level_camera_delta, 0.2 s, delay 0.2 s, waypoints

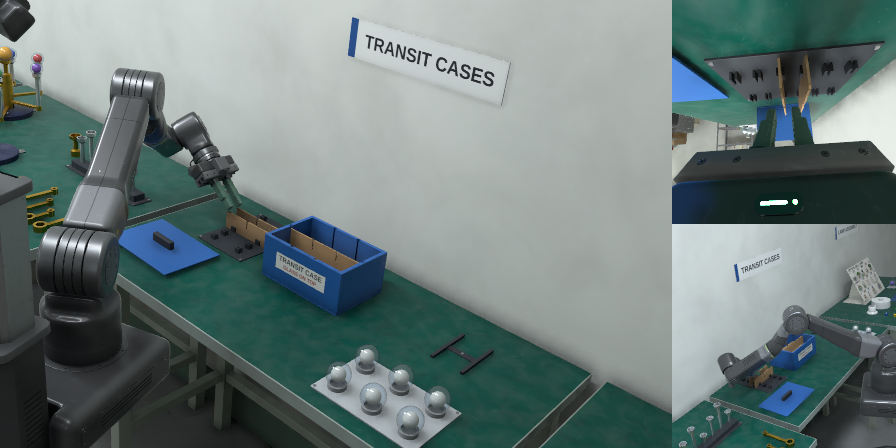R -170 850 1797, 58 64 -50, 66 -1 75, 20. Base. Camera 1729, 5 44 90, 99 -11 0

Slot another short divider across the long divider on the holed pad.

R502532498501500502480 B500500500
